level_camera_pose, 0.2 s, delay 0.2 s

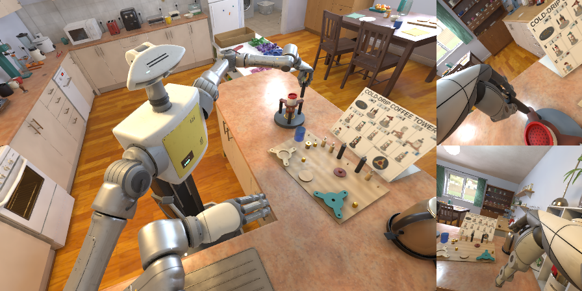R 0 511 259, 44 77 46, 85 -52 5, 104, tips 9 -10 133, 25 112 135, 7 113 135, -11 113 131. L 437 679 1123, 1 100 -1, -98 1 -22, 12, tips 16 -36 133, 27 -65 135, 5 -63 135, -11 -47 60. Base. Camera 927, -9 71 70, 99 13 0
R500628315544577546585448505104t500500500i500500500m500500500r500500500 L609670531501600499402501478012t500500500i500500500m500500500r500500500 B500500500

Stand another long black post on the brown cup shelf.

L609670530501600499402501478000t499476491i496515494m500512494
